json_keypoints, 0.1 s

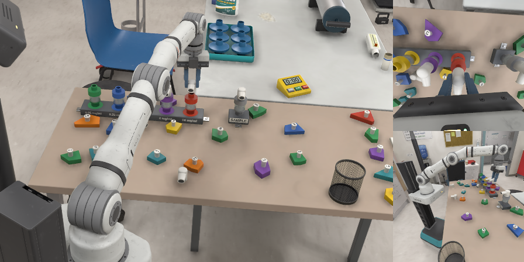R 752 153 152, -9 -8 -99, 60 -80 1, 28. Base. Camera -646 -695 1109, 70 41 -58, 54 -84 5
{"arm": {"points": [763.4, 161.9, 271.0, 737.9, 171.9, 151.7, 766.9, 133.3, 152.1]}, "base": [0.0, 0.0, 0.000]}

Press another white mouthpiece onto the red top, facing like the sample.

{"arm": {"points": [763.8, 161.9, 266.6, 742.2, 166.7, 147.4, 763.3, 138.6, 147.6]}, "base": [-0.2, 0.0, 0.000]}
